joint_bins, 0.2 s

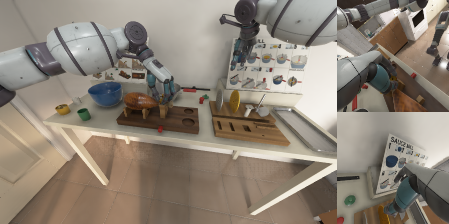R joints 147 45 -95 82 66 -99 81, 889 -368 242, -1 -1 -100, 64 -77 1, 59, tips 21 4 153, 21 112 155, 9 54 93. L joints 133 36 -85 91 128 -80 -62, 707 32 141, 1 -1 -100, 46 89 0, 15, tips 22 -41 153, 34 -76 154, 9 -77 154. Torso joints 279. Base. Head 0 36. Camera 265 1 393, 80 0 -59, 0 -100 0

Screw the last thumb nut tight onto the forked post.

128 128 128 128 128 128 128 126 128 128 128 128 128 128 128 128 128 124 107 133 104 134 76 58 0 128 128 128 128 128 128 128 128 128 128 128 128 128 128 128
